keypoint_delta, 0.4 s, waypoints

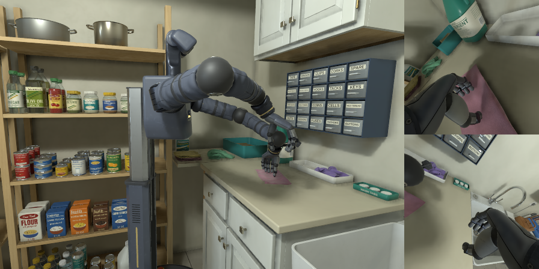R 296 164 858, 0 100 0, 100 0 -9, 39, tips 15 20 124, 21 74 125, 4 74 125, -13 74 122, -28 76 109. L 375 356 1177, 0 100 0, -2 0 -100, 53, tips 15 -13 124, 21 -81 126, 4 -81 125, -13 -81 122, -27 -83 109. Base. Camera 1286, 0 13 99, 100 -1 0

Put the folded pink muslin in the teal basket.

R500500500t500500500i500500500m500500500r500500500l500500500 L500510500500500504499500495i500500500r500500500l500500500 B500500500
